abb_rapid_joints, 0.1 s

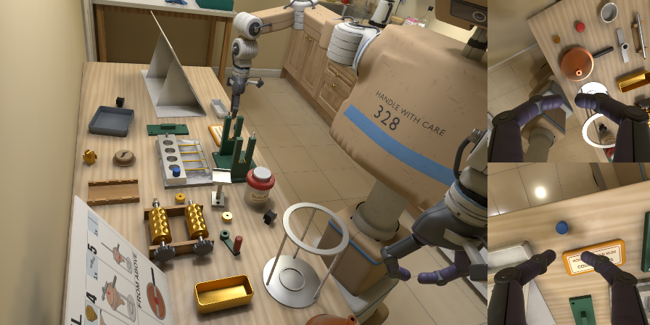R joints 88 116 -103 112 -76 -5 27, 110 -592 77, 0 0 -100, 54 84 0, 32, tips 0 -25 146, 0 24 146. L joints 132 21 -119 104 -70 35 -52, 379 201 281, 0 1 -100, 77 -64 0, 13, tips 0 15 130, 0 -15 130. Torso joints 584. Base. Camera 813 244 671, -56 -58 -59, -79 59 18
T_ROB_R: MoveAbsJ [88.3,116.2,-102.9,111.6,-75.6,-4.6,27.1], vmax, fine, tool0;
T_ROB_R: g_MoveTo 32.3;
T_ROB_R: Set_thumb [0.0,-25.1,145.7];
T_ROB_R: Set_index [0.0,23.8,146.4];
T_ROB_L: MoveAbsJ [132.3,21.5,-118.6,103.6,-70.0,34.5,-51.6], vmax, fine, tool0;
T_ROB_L: g_MoveTo 13.3;
T_ROB_L: Set_thumb [0.0,15.3,129.7];
T_ROB_L: Set_index [0.0,-14.6,130.2];
Set_torso [584.1];
Set_base [0.0,0.0,0.0];

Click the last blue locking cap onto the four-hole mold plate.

T_ROB_R: MoveAbsJ [84.5,118.9,-108.5,112.1,-66.7,-5.7,24.8], vmax, fine, tool0;
T_ROB_R: g_MoveTo 32.6;
T_ROB_R: Set_thumb [0.0,-24.8,145.7];
T_ROB_R: Set_index [0.0,23.4,146.0];
T_ROB_L: MoveAbsJ [132.2,21.2,-118.6,103.3,-70.0,34.6,-51.8], vmax, fine, tool0;
T_ROB_L: g_MoveTo 13.0;
T_ROB_L: Set_thumb [0.0,15.0,129.9];
T_ROB_L: Set_index [0.0,-14.7,130.2];
Set_base [0.0,0.1,0.0];
